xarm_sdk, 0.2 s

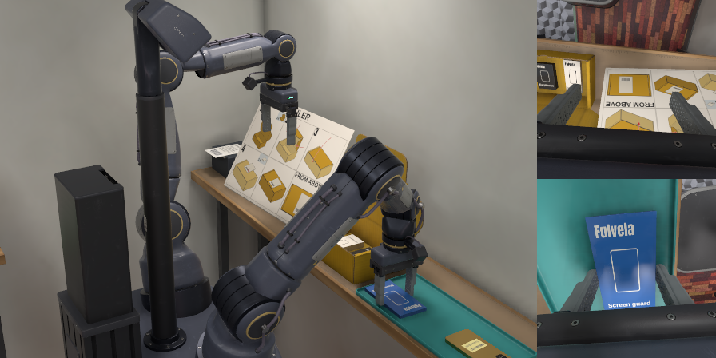R 469 -132 19, 0 0 -100, -100 4 0, 70. L 426 303 277, 0 0 -100, 0 100 0, 110. Base. Camera -553 -1352 939, 46 80 -38, 87 -50 -1
right.set_servo_cartesian([468.8, -132.0, 19.0, -179.8, 0.1, -92.3])
right.set_gripper_position(537)
left.set_servo_cartesian([426.0, 303.1, 276.8, -180.0, -0.1, -180.0])
left.set_gripper_position(850)
base.move(0.0, 0.0, 0.0)

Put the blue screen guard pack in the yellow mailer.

right.set_servo_cartesian([468.8, -131.3, 18.3, -179.8, 0.1, -92.3])
right.set_gripper_position(475)
left.set_servo_cartesian([426.0, 303.1, 276.8, -180.0, 0.0, -180.0])
base.move(0.0, -0.3, 0.0)
